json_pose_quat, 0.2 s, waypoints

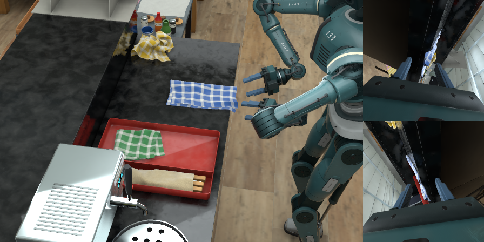R 377 -64 5, 92 31 -26, -27 0 -96, 60. L 372 78 3, 91 -31 -27, 28 0 96, 58. Base. Camera 398 1661 1359, 10 -73 -67, -99 -15 1
{"right": {"position": [0.377, -0.064, 0.005], "rotation": [0.509, -0.624, 0.489, -0.335], "gripper": 0.060}, "left": {"position": [0.372, 0.078, 0.003], "rotation": [0.508, 0.626, 0.492, 0.327], "gripper": 0.058}, "base": [0.000, 0.000, 0.000]}

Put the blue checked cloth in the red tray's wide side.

{"right": {"position": [0.383, -0.061, 0.005], "gripper": 0.055}, "left": {"position": [0.378, 0.075, 0.003], "rotation": [0.509, 0.626, 0.492, 0.327], "gripper": 0.057}}
